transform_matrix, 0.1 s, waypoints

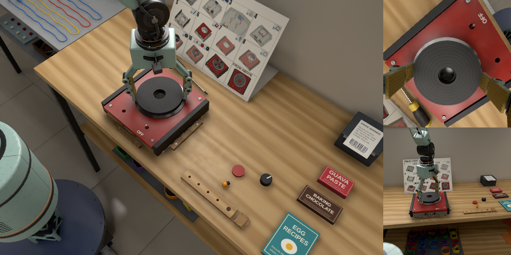R 168 -562 75, 1 0 -100, 8 100 0, 149. Base. Camera -534 -585 947, 54 -6 -84, -12 -99 0
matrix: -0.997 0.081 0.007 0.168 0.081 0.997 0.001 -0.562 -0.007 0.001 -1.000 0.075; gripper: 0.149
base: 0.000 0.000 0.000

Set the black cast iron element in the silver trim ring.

matrix: -0.997 0.073 -0.003 0.168 0.073 0.997 -0.001 -0.562 0.003 -0.002 -1.000 0.073; gripper: 0.160
